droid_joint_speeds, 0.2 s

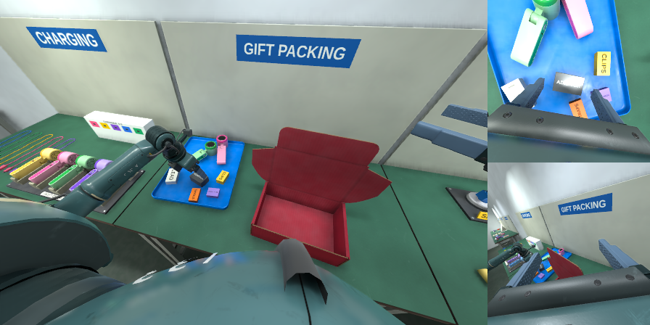R joints 21 28 26 133 -97 79 -12, 425 -234 1212, 70 71 -8, 71 -70 -1, 110. L joints 21 49 -20 105 -127 84 5, 479 320 877, 32 -13 -94, -35 -94 1, 90. Torso joints 422. Base. Camera 108 21 1353, 69 18 -70, 26 -97 0

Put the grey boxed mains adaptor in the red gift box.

[0.00, 0.00, 0.00, 0.00, 0.00, 0.00, 0.00, 0.00, -0.09, -0.13, -0.13, -0.23, -0.18, -0.27, -0.05, 0.21, 0.000, 0.000, 0.000, 0.00]
